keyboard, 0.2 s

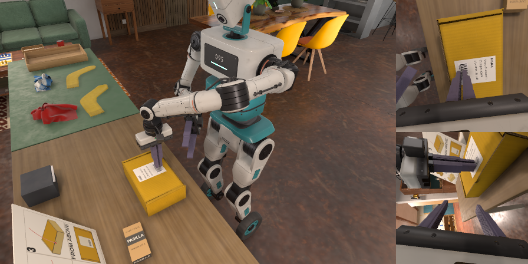R -40 684 755, -13 31 -94, 18 94 29, 80. L -161 726 722, 0 100 0, -84 0 -55, 5. Base. Camera 818, 0 62 79, 100 0 0

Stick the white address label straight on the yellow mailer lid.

L> d4 r37 s4 z40
